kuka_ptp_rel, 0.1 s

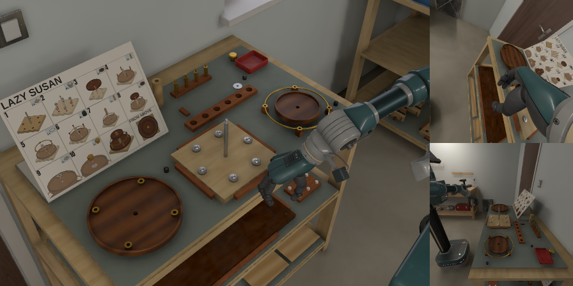R joints 119 61 -117 134 -100 47 -148, 420 -83 162, 1 0 -100, 69 72 1, 41, tips 15 18 124, 23 75 126, 6 75 126, -9 40 66, -21 39 60. Torso joints 648. Base. Camera 73 578 1066, 46 -54 -70, -77 -64 0

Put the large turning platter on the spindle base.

GRIP(42.0)
SET_index({index_x 0.1, index_y 2.3, index_z 0.5})
SET_middle({middle_x 0.4, middle_y 1.3, middle_z 0.0})
SET_base({forward -0.3, left 0.2, turn_left 0.00})
